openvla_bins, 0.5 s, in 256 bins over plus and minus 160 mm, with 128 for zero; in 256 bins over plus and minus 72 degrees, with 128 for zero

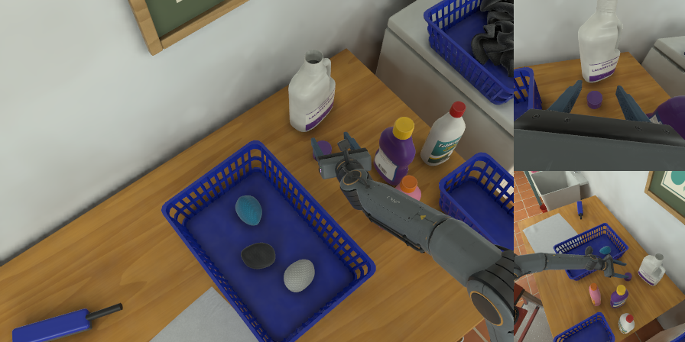R 208 -87 1426, -13 -48 87, 98 -18 5, 83. Camera 1393, -8 -45 -89

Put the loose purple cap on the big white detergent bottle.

123 131 154 129 130 122 166
